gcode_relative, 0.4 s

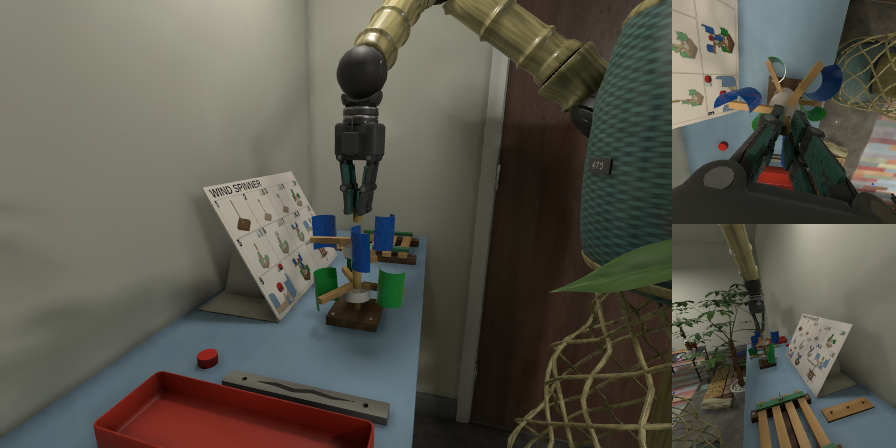R 622 39 235, 1 2 -100, -96 29 -1, 13. Base. Camera 565 651 344, 16 -96 -23, -99 -16 0

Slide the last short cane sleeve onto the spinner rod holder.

G91 G1 X-0.4 Y-0.9 Z-7.5 A0.0 B0.0 C0.0 S0.1
